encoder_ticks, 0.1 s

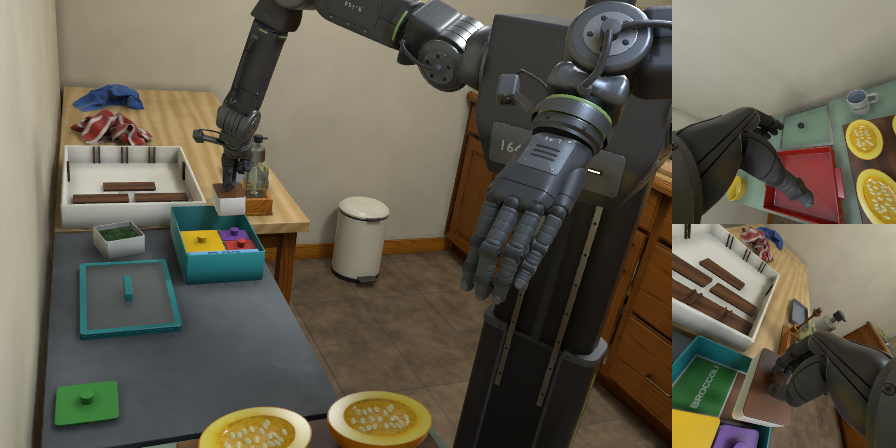R joints -23 110 -63 92 78 -32 154, 85 -694 998, 2 -1 -100, -73 -68 0, 10, tips 13 23 104, 21 46 105, 5 47 104, -8 36 47, -18 35 42. L joints 120 37 -112 113 74 -69 80, 528 99 1276, 0 0 -100, -100 0 0, 81, tips 13 10 103, 18 -89 104, 3 -90 105, -11 -90 102, -24 -88 86. Torso joints 916. Base. Camera 1021 268 1511, -75 -53 -40, -61 78 12
1789,3302,1328,3097,2931,1681,3799,10,13,23,104,21,46,105,5,47,104,-8,36,47,-18,35,42,3416,2468,776,3331,2892,1266,2957,81,13,10,103,18,-89,104,3,-90,105,-11,-90,102,-24,-88,86,916,0,0,2048

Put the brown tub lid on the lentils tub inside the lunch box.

1785,3284,1330,3100,2855,1681,3868,0,15,36,101,19,38,102,5,44,103,-8,36,47,-18,35,42,3416,2469,776,3331,2892,1267,2956,81,13,10,103,18,-89,104,3,-90,105,-11,-90,102,-24,-88,86,916,0,0,2048
